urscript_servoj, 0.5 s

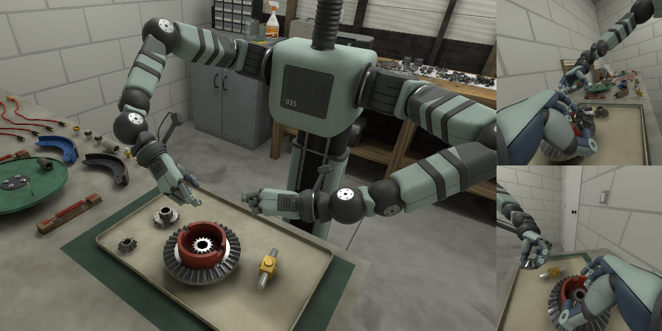R joints 114 28 38 82 -14 -42 -30, 531 -42 149, -47 49 -74, 68 73 5, 34, tips 13 7 93, 13 71 94, 5 37 63, -8 34 56. L joints 99 56 54 113 -10 -15 -61, 456 50 124, -17 -74 -66, -72 55 -43, 21, tips 13 -16 91, 14 -62 92, 5 -37 53, -8 -36 47. Torso joints 728. Base. Camera 916 317 572, -71 -44 -55, -55 83 5
servoj([1.9940, 0.4953, 0.6607, 1.4261, -0.2515, -0.7395, -0.5151]) # right
rq_move(148) # right
set_thumb([0.013, 0.007, 0.093]) # right
set_index([0.013, 0.071, 0.094]) # right
set_middle([0.005, 0.037, 0.063]) # right
set_ring([-0.008, 0.034, 0.056]) # right
servoj([1.7235, 0.9738, 0.9469, 1.9803, -0.1802, -0.2611, -1.0660]) # left
rq_move(187) # left
set_thumb([0.013, -0.016, 0.091]) # left
set_index([0.014, -0.062, 0.092]) # left
set_middle([0.005, -0.037, 0.053]) # left
set_ring([-0.008, -0.036, 0.047]) # left
set_torso([0.728])
set_base([0.000, 0.000, 0.0000])

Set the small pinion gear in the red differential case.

servoj([1.9842, 0.6547, 0.7246, 1.5795, -0.2063, -0.6234, -0.2554]) # right
rq_move(147) # right
servoj([1.5478, 0.9520, 1.0459, 1.9920, -0.4359, -0.1550, -0.8462]) # left
rq_move(233) # left
set_thumb([0.014, -0.021, 0.089]) # left
set_index([0.015, -0.056, 0.089]) # left
set_middle([0.005, -0.037, 0.054]) # left
